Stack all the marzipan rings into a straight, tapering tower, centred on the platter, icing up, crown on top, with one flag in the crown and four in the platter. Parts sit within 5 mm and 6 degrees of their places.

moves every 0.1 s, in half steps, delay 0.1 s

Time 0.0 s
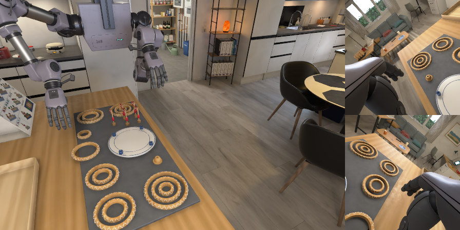C532 R389622442500600500544500410096t515488623i526605624m505606625r484606622l460602603e332510484 L481596489500600500455500589096t515512623i526395624m505394625r484394622l460398603e458613557

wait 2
Lr501511501l500502501
Lr504542494l505524507
Lr505562467l511553495
Lr503548448l512559467
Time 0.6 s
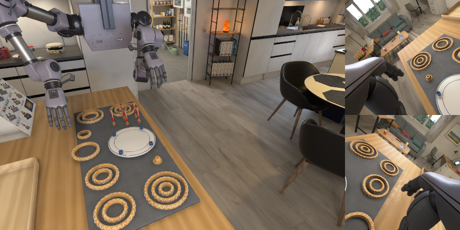C532 R389622442500600500544500410096t515488623i526605624m505606625r484606622l460602603e332510484 L481596489500600500455500589096t515512623i526395624m505394625r488440612l467428609e458613557

Lr501519459l507535454
Lr500503479l501508468
Lr500500492l499498486
Ll500499494
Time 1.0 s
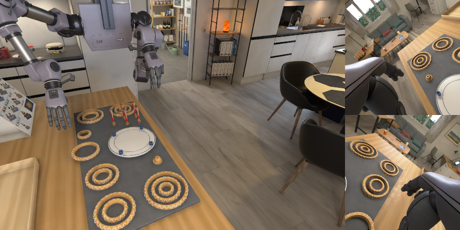C532 R389622442500600500544500410096t515488623i526605624m505606625r484606622l460602603e332510484 L481596489500600500455500589096t515512623i526395624m505394625r489460568l473462563e458613557

hold
Rr501490501l500498501
Rr504458494l505476507
Rr505437467l511447495
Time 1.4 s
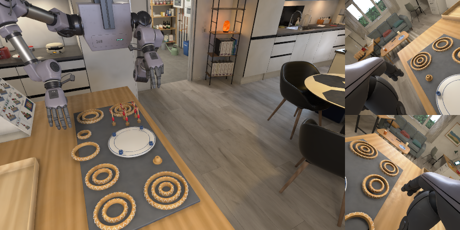C532 R389622442500600500544500410096t515488623i526605624m505606625r486588622l462594607e332510484 L481596489500600500455500589096t515512623i526395624m505394625r489460566l473462560e458613557

Rr503451447l512441467
Rr501480456l507465454
Rr500498479l501492468
Rr500501493l499502486
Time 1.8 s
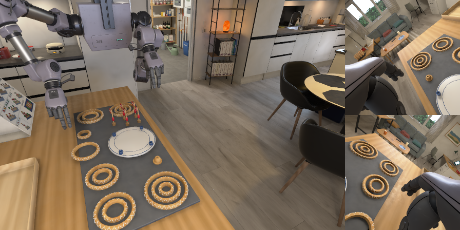C532 R389622442500600500544500410096t515488623i526605624m505606625r489540569l473537566e332510484 L481596489500600500455500589096t515512623i526395624m505394625r489460566l473462560e458613557

Rl500501494
L502500500
L509502498501500496500
L519506496500500490500
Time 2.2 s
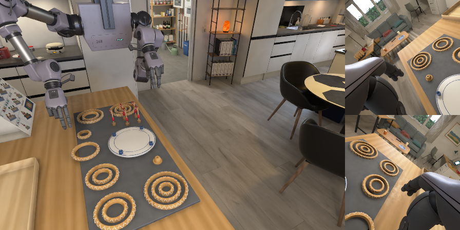C532 R389622442500600500544500410096t515488623i526605624m505606625r489540566l473538560e332510484 L481596489501600501455500589096t515512623i526395624m505394625r489460566l473462560e458613557

L531508493502500484500
L547512493504500476500
L562512492506500468500
L573514495508498461500
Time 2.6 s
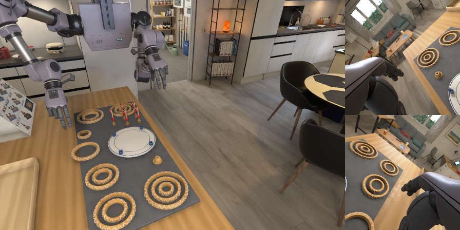C532 R389622442500600500544500410096t515488623i526605624m505606625r489540566l473538560e332510484 L491598488517598503456505590096t515512623i526395624m505394625r489460566l473462560e460614558

L585514498511500453500
L600512502518502445500
L609506508525502438500
L616498514534502430500
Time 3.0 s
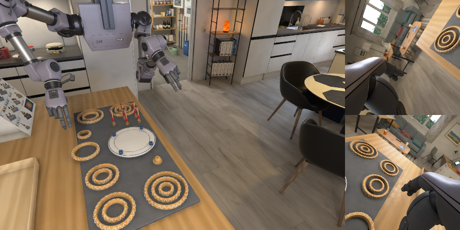C532 R390622442500600500544500410096t515488623i526605624m505606625r489540566l473538560e332510484 L513600489551585514459509591096t515512623i526395624m505394625r489460566l473462560e462616561

L620488521542504422500
L619474527551504416500
L612460529561504412500
L599448526572504408500
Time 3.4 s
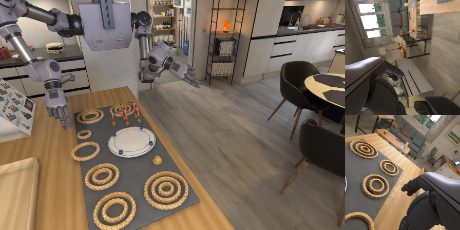C532 R389622442500600500544500410096t515488623i526605624m505606625r489540566l473538560e332510484 L539593494588534534465498593096t515512623i526395624m505394625r489460566l473462560e466618565

L583436522583502405500
L561430511592500401500
L537428493601498397500
L509434471606496396500
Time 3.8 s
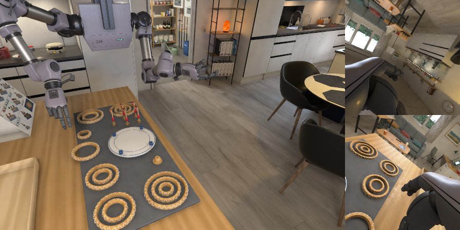C532 R389622442500600500544500410096t515488623i526605624m505606625r489540566l473538560e332510484 L552576496581449527452468582096t515512623i526395624m505394625r489460566l473462560e470620571

L485444451608496395500
L463460433611494391500
L445480421604494394500
L435500414595496396500
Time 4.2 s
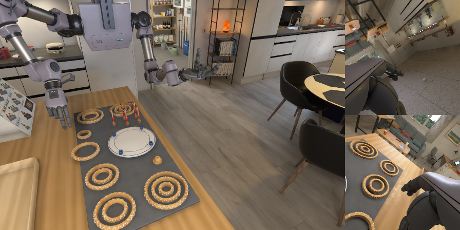C532 R389622442500600500544500410096t515488623i526605624m505606625r489540566l473538560e332510484 L543565481521408468421465550096t515512623i526395624m505394625r489460566l473462560e474622576

L426516414592500395500
L425530418585504397500
L431540430578506402500
L442546443572508406500
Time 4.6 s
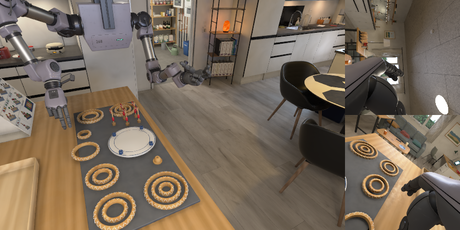C532 R390622442500600500544500410096t515488623i526605624m505606625r489540566l473538560e332510484 L526572462463450421409503540096t515512623i526395624m505394625r489460566l473462560e478621575

L453554456569508412500
L470558472566508417500
L484562488565508421500
L498566501566510425500
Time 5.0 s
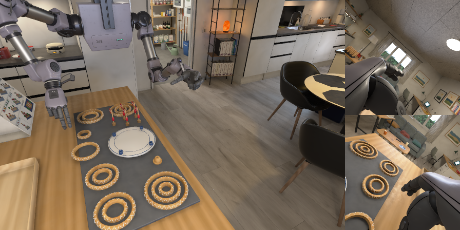C532 R389622442500600500544500410096t515488623i526605624m505606625r489540566l473538560e332510484 L518587455449519416423533554096t515512623i526395624m505394625r489460566l473462560e481618572

L511564515564510433500
L522560528560508440500
L527554540556506446500
L530546546555506454500
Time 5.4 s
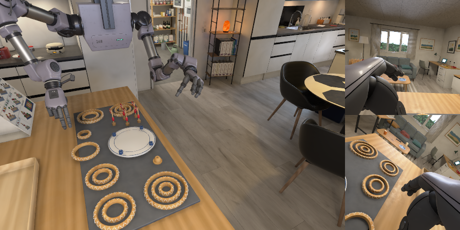C532 R389622442500600500544500410096t515488623i526605624m505606625r489540566l473538560e332510484 L523602462466572439443535574096t515512623i526395624m505394625r489460566l473462560e484615568

L533538551553506461500
L534530556550506465500
L529522557546504470500
L526514556541504477500
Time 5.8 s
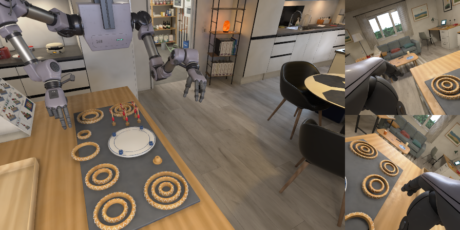C532 R389622442500600500544500410096t515488623i526605624m505606625r489540566l473538560e332510484 L531610474486595470453520586096t515512623i526395624m505394625r489460566l473462560e486612565

L523508551535502482500
L518506545530502485500
L513504540526502488500
L511502531520502493500
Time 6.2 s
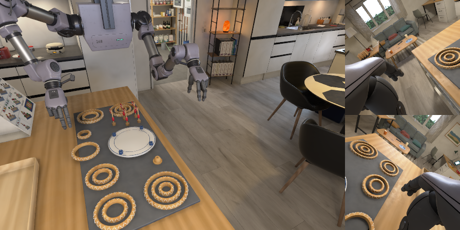C532 R389622442500600500544500410096t515488623i526605624m505606625r489540566l473538560e332510484 L535611485497600492456506590096t515512623i526395624m505394625r489460566l473462560e487611563

L509500523515500496500
L505498514509500496500
L501500504
hold
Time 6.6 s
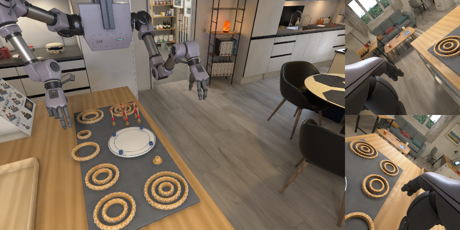C532 R389622442500600500544500410096t515488623i526605624m505606625r489540566l473538560e332510484 L536611489500600499456501590096t515512623i526395624m505394625r489460566l473462560e487610563

L500500500502500500500
L500500500
hold
B500502497
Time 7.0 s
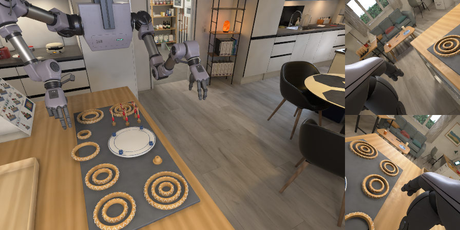C532 R389622442500600500544500410096t515488623i526605624m505606625r489540566l473538560e332510484 L536611489500600500456500590096t515512623i526395624m505394625r489460566l473462560e487610562

B500508491
B501517483
B501526474
B502533466
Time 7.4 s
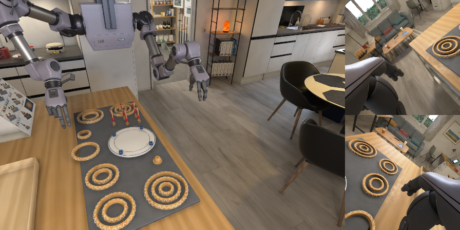C532 R388622445500600500540500409096t515488623i526605624m505606625r489540566l473538560e333510489 L537611485500600500460500592096t515512623i526395624m505394625r489460566l473462560e491610561

B503539458
B504546450
B504552444
B505558439
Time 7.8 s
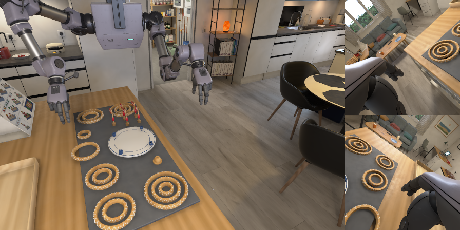C532 R385622455500600500527500404096t515488623i526605624m505606625r489540566l473538560e336510507 L538611474500600500474500596096t515512623i526395624m505394625r489460566l473462560e503610555

B505563434
B506566430
B507570425
B508572423
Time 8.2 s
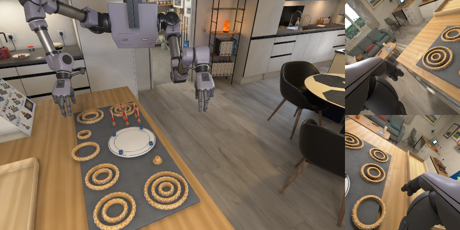C532 R384622471500600500507500400096t515488623i526605624m505606625r489540566l473538560e346510531 L538611459500600501494499600096t515512623i526395624m505394625r489460566l473462560e520610545

B508574421
B508574420
B507573422
B507571424
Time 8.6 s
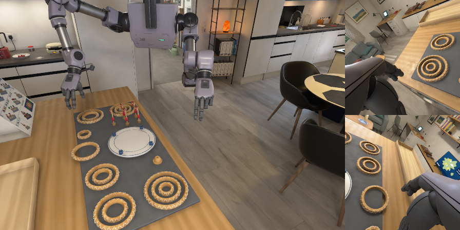C532 R386622488500600500484500401096t515488623i526605624m505606625r489540566l473538560e363510555 L533611441500600500517499599096t515512623i526395624m505394625r489460566l473462560e535610529

B507570425
B507567429
B506563433
B505559437
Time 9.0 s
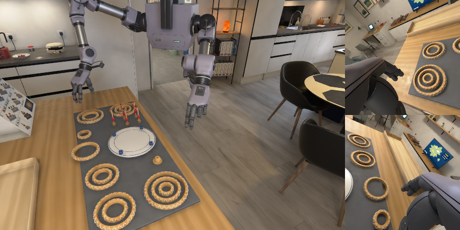C532 R391622502500600500464500407096t515488623i526605624m505606625r489540566l473538560e383510573 L525611426500600500537499593096t515512623i526395624m505394625r489460566l473462560e546610511

B504553443
B504548449
B503540457
B502533464
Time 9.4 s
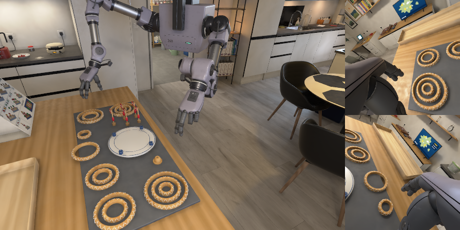C532 R397622512500600500450500413096t515488623i526605624m505606625r489540566l473538560e400510583 L518611416500600500551500586096t515512623i526395624m505394625r489460566l473462560e551610498

B501526472
B501519481
B501510490
hold
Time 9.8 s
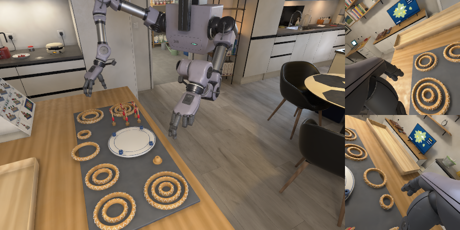C532 R400622516500600500445500417096t515488623i526605624m505606625r489540566l473538560e407510587 L514611412500600500556500583096t515512623i526395624m505394625r489460566l473462560e553610492

hold
hold
hold
hold
L500530500t500499500i500501500m500501500
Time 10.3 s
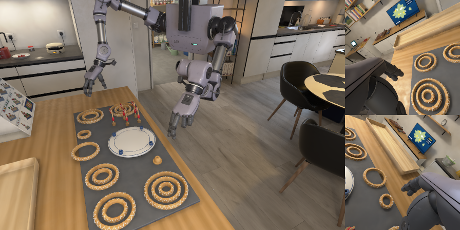C532 R400622516500600500445500417096t515488623i526605624m505606625r489540566l473538560e407510587 L514611413500600500556500583096t515512623i526395624m505394625r489460566l473462560e553610492

L498564500t500496501i500504501m500505500
L498598501t500493501i499507501m500508500
L496612501t500490501i499509501m500510500
L496624501t500489500i499510500m500510500
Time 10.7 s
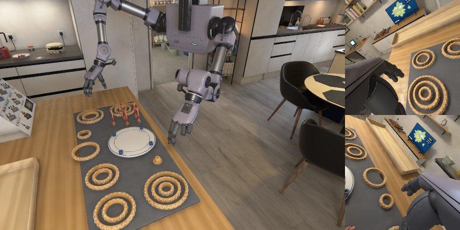C532 R400622516500600500445500417096t515488623i526605624m505606625r489540566l473538560e407510587 L514626412500600500556499583091t515506624i525401626m505400625r489460566l473462560e556615498

L496624501t500489500i499510500m500511500
L496622501t500490500i499510500m500511500
L498616501t500490500i499510500m500511500
L498600500t500489500i499510500m500510500
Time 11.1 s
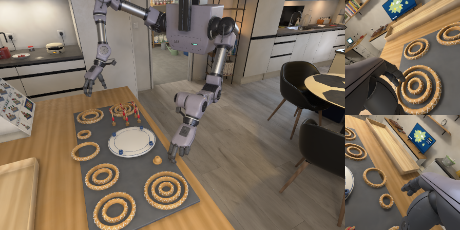C532 R400622516500600500445500417096t515488623i526605624m505606625r489540566l473538560e407509586 L513652413500600501556499583063t515493624i524415626m505415625r489460566l473462560e559619505

L498578500t500489500i499510500m500510500
L498542500t500490500i499510500m500511500
L500516500t500491500i499511500m500511500
Lt500491500i499507500m500505500
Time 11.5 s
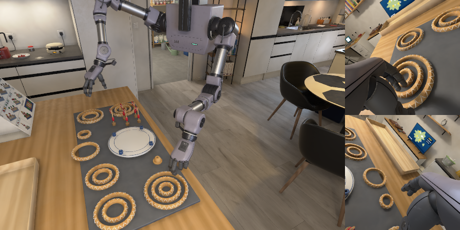C532 R400622516500600500445500417096t515488623i526605624m505606625r489540566l473538560e407510586 L513665413500600500556500583036t515479624i523428626m505428625r489460566l473462560e559620506

Lt500492500i499506500m500505500
Lt500497500m500504500
Li500503499m500501499
L500502500t500494499i500505499m500504499r500500498l500500499
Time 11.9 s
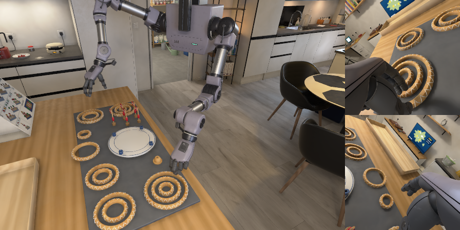C532 R400622516500600500445500417096t515488623i526605624m505606625r489540566l473538560e407510587 L513665413500600500556500583022t515472624i522435626m505435625r489460566l473462560e559620506

L500514500t499500500i500501500m500500501r500500499l500501500
L500528502t500496499i500502500m500502500l500500499
L500538502t500501500i500498500m500499500r500500501l500500501
L501540502l500500501
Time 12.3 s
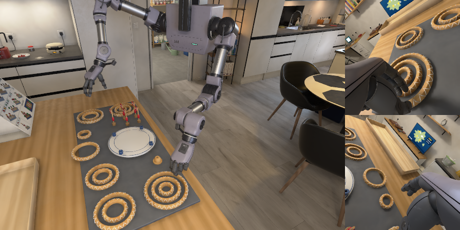C532 R400622516500600500445500417096t515488623i526605624m505606625r489540566l473538560e407510587 L513669413500600500556500583017t515469624i522438625m505436625r489460565l473462559e559620506

L503532505l500500501
L506522508
L504512507l500500499
L503510505m500501500
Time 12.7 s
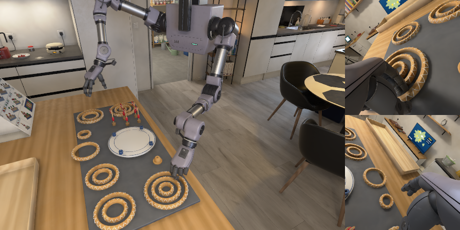C532 R400622516500600500445500417096t515488623i526605624m505606625r489540566l473538560e407510587 L513675414500600500556500583019t515470624i522436625m505436625r489460566l473462560e559621507

L501506502
hold
hold
Lm500499501
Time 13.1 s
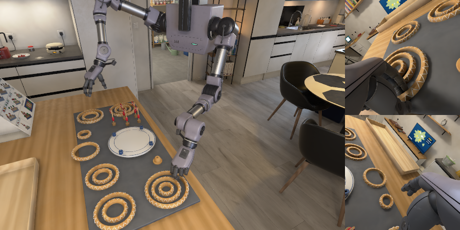C532 R400622516500600500445500417096t515488623i526605624m505606625r489540566l473538560e407510587 L514676414500600500556500583019t515470624i522436625m505437625r489460566l473463559e560621508

hold
Lt500499500i500501500m500501500
Lt500496500i500504500m500505500
Li500505500
Lt500496500i500505500m500505500
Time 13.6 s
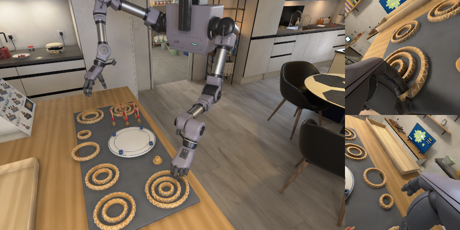C532 R400622516500600500445500417096t515488623i526605624m505606625r489540566l473538560e407510587 L514676414500600500556500583013t515467624i522439625m505440626r489460566l473463559e560621508

Lt500497500i499505500m500506500
Lt500501501i499506500m500501500
Lt500499500i500502500m500502499
Lt501489496i500504498m500505497r500500499l500500499
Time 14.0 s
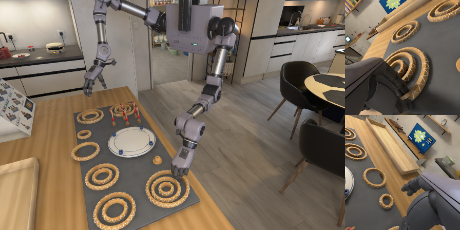C532 R400622516500600500445500417096t515488623i526605624m505606625r489540566l473538560e407510587 L514676414500600500556500583010t515467625i521442626m505443626r489460566l473463559e560621507

Lt502480492i499508496m500509495r500500497l500500497
Lt503476490i499512495m500511494
Lr500500497l500500498
Lm500511495r500500497l500500498
Lr500500497l500500498
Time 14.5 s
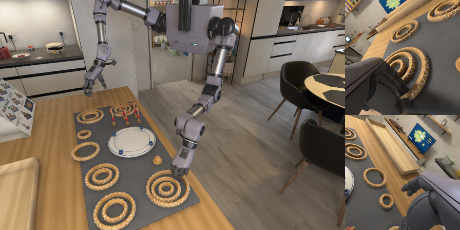C532 R400622516500600500445500417096t515488623i526605624m505606625r489540566l473538560e407510587 L514676414500600500556500583006t515464624i521443625m505443625r489460562l473463556e560621508

Lr500500497l500500498
hold
Lr500499497l500499498
hold
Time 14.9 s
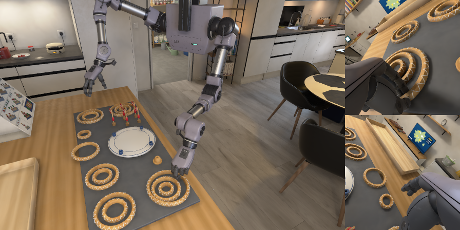C532 R400622516500600500445500417096t515488623i526605624m505606625r489540566l473538560e407510587 L514676414500600500556500583006t515464623i521443625m505443625r489460559l473462554e560621508

hold
Lr500499499l500499499
L500496502495500503500
L501488502490500508500
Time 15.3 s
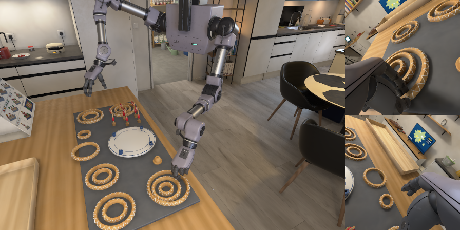C532 R400622516500600500445500417096t515488623i526605624m505606625r489540566l473538560e407510587 L514676414500600499556501583006t515464623i521443625m505444625r488458556l472461552e560621508

L501476502485500511500r500499499l500499499
L503462503483500512500
L501448502483500512500
L501438502485500511500t502480493i499513495m500512494
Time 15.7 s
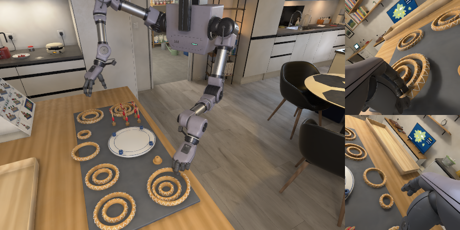C532 R400622516500600500445500417096t515488623i526605624m505606625r489540566l473538560e407510587 L514668415491599488555515582006t515462623i521441626m505443626r488457556l472460551e564624514

L489438512490510508500
L466450531495526503500
L449462547498540501500
L442474552500550500500
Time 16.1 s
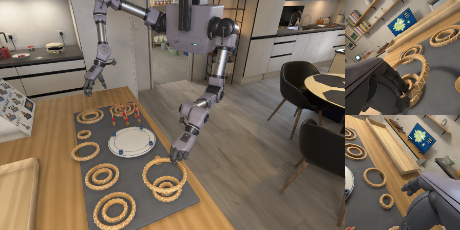C532 R400622516500600500445500417096t515488623i526605624m505606625r489540566l473538560e407510587 L508657420486598485567521571006t515462623i521441626m505443626r488457555l472460551e564625517

L447484549500556500500
L450488543500558502500
L453490542501560502500
L455492542502558500500
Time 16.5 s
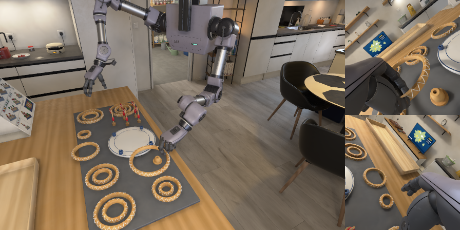C532 R400622516500600500445500417096t515488623i526605624m505606625r489540566l473538560e407510586 L497655430481598491590521539006t515462623i521441626m505443626r488457555l472460551e562624514

L455492541502558500500
L453496540502558500500
L456498539502558500500
L456498539502558500500t503481492i499514494
